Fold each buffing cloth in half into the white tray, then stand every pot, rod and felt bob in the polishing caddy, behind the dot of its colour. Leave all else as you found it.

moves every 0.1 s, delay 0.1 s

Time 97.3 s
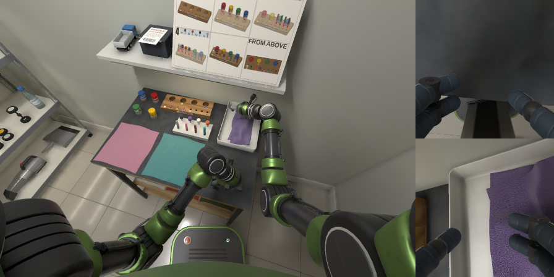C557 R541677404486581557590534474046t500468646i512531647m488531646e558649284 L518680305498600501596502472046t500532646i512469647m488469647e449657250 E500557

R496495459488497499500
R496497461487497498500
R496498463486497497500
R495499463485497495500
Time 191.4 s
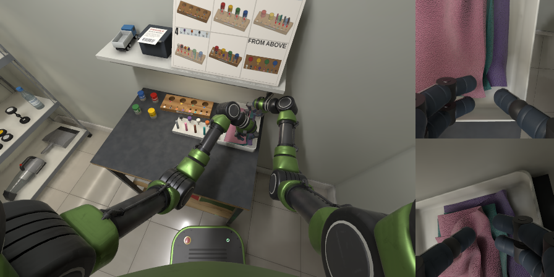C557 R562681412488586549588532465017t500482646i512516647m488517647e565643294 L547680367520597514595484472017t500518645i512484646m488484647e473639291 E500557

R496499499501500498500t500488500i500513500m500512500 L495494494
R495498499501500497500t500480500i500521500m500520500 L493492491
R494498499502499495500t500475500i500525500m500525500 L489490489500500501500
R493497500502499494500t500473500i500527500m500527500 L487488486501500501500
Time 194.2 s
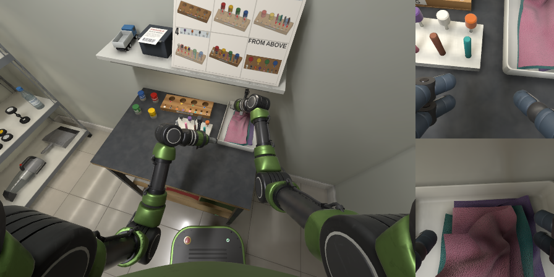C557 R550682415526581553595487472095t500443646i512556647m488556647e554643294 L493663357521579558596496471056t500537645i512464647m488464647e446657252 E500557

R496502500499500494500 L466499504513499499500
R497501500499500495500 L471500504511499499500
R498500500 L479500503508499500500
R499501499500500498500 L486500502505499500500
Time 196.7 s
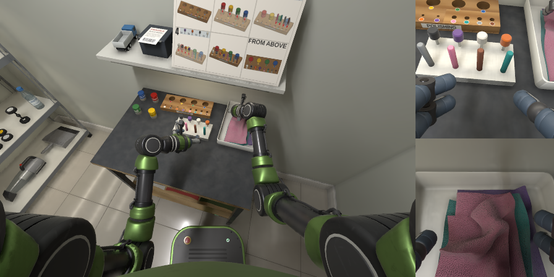C557 R548681407528575560595486473095t500443646i512556647m488556647e553649283 L479663359521567571596500472056t500537645i512464647m488464647e444657244 E500557

R509499488
R507499491
R504500495501500500500
R502501498
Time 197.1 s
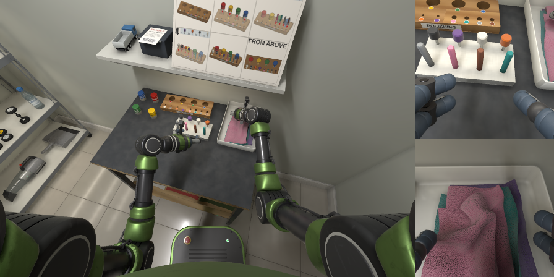C557 R550681404527574561595488472095t500443646i512556647m488556647e554651279 L479663359521567571596500472056t500537645i512464647m488464647e444657244 E500557

R501502500
R501503501
R501504503
R501506504
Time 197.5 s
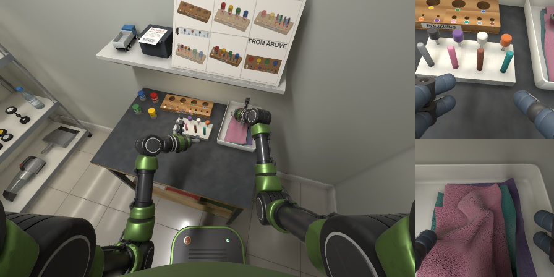C557 R551682404527574562595488472095t500443646i512556647m488556647e554651279 L479663359521567571596500472056t500537645i512464647m488464647e444657244 E500557

R501506504499500499500
R501506504498500499500
R501506504497500498500
R501506504496500498500
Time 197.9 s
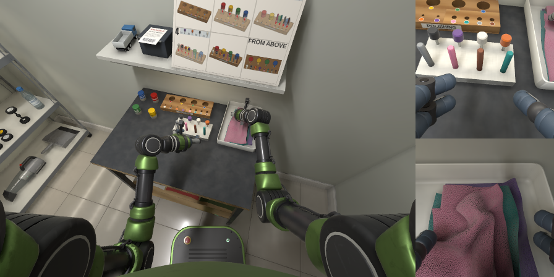C557 R551684406528574561595487472095t500443646i512556647m488556647e554650281 L479663359521567571596500472056t500537645i512464647m488464647e444657244 E500557

R501505504496500498500
R500503503496501498500
R500503502496501498500
R500502502496501498500
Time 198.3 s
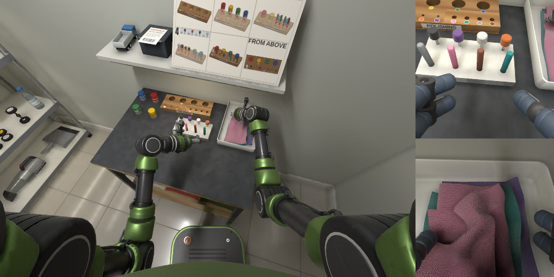C557 R552686407530576557595483473095t500443646i512556647m488556647e554648285 L479663359521567571596500472056t500537645i512464647m488464647e444657244 E500557

R500502503496501499500
R500502503496500499500
R501502503497500499500
R501501503498500499500
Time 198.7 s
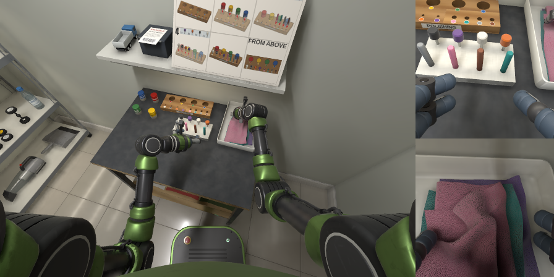C557 R552687408532579553594480473095t500443646i512556647m488556647e553647288 L479663359521567571596500472056t500537645i512464647m488464647e444657244 E500557

R502501504
R502501505
R502501506
R502500506t500499499
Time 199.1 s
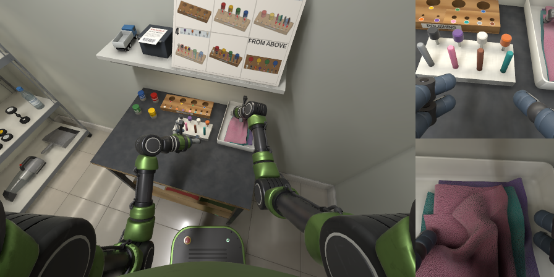C557 R552688410532579552594479473095t500443646i512556647m488556647e554646290 L479663359521567571596500472056t500537645i512464647m488464647e444657244 E500557

R502500505
R501500503
hold
hold
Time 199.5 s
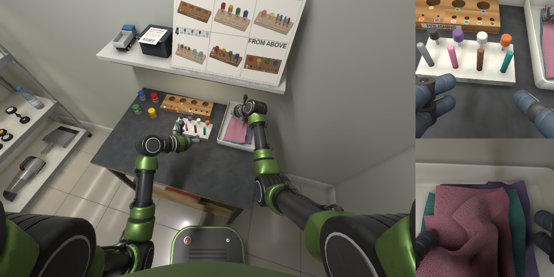C557 R553688412532579552594479473096t500443645i512556647m488556647e554645292 L479663359521567571596500472056t500537645i512464647m488464647e444657244 E500557

hold
R500496500500500501500
R499493500501500503500
R498489500502500505500
R497487501502500507500t500504501i500497500m500497500
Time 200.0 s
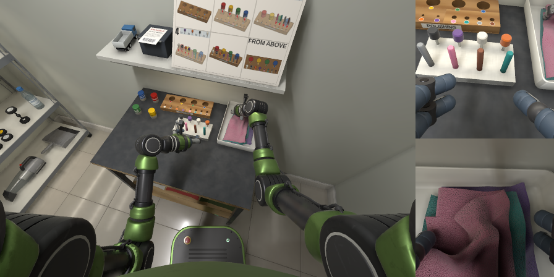C557 R552687412530580553595482473096t500443645i512556647m488556647e554645292 L479663359521567571596500472056t500537645i512464647m488464647e444657244 E500557

R496488502502500508500t500506501i500498500m500498500
R495489503502500509500t500513501i500492501m500492501
R495492504503500509500t500504500i500496500m500496500
R495493505503500508500t500503499i500493499m500493499
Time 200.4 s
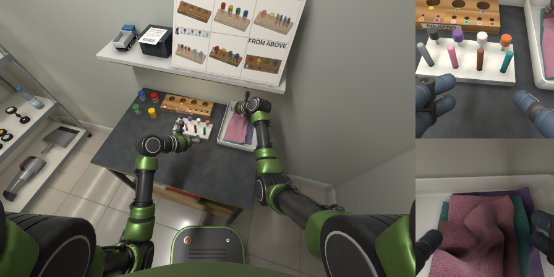C557 R551683413522581555596493473081t500452646i512550647m488550647e555645292 L479663359521567571596500472056t500537645i512464647m488464647e444657244 E500557

R495496504502500507500t500503499i500497499m500497499
R496497503502500505500i500496500m500496500
Rt500505500i500496500m500496500
Rt500511500i500491500m500491500
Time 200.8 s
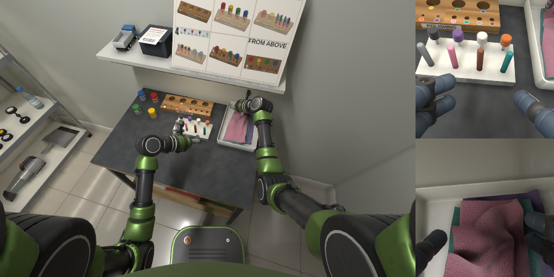C557 R549682415517581557596500472073t500455645i512545647m488545647e556644292 L479663359521567571596500472056t500537645i512464647m488464647e444657244 E500557

Rt500500501i500499500m500499500
Rt500497500i500501500
hold
hold
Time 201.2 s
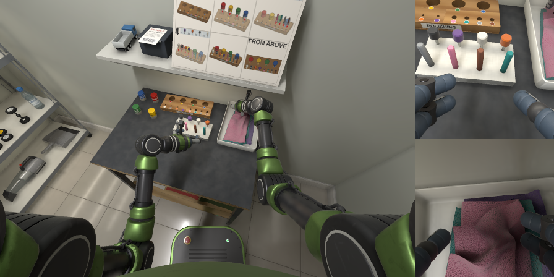C557 R549682415516581557596500472070t500457646i512543647m488543647e556644292 L479663359521567571596500472056t500537645i512464647m488464647e444657244 E500557

Rt500499500 L503499499
R500499499500500499500t500498500i500502500m500502500 L507499499500500499500
R501499499499500497500 L514499500500500498500
R502499499499500496500t500496500i500504500m500503500 L521500501499500497500
R502499500499500494500 L529500502499500496500
